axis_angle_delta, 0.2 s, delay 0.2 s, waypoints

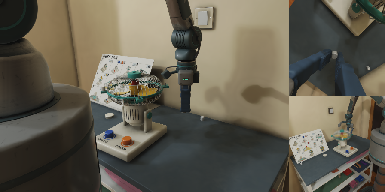R 563 68 149, 0 -1 -100, 73 69 0, 15. Base. Camera 12 -460 464, 54 77 -33, 81 -59 -4

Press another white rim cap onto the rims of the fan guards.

position: 1.5 6.3 8.7; rotation: 0.16 -0.11 0.98 11.9; gripper: 0.0
base: 0.1 0.0 0.0
